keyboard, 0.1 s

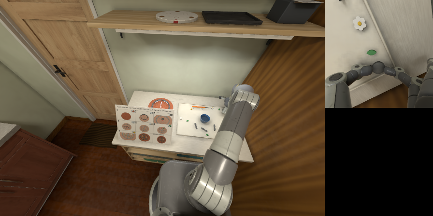R 604 826 651, 8 99 10, 59 -12 79, 27, tips 0 -27 158, 30 124 157, 0 23 161, -30 123 159. Base. Camera 1702, 0 77 63, 100 0 0

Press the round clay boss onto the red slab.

> x15 thumb 0 1 0 index 0 -1 1 ring 0 -3 3
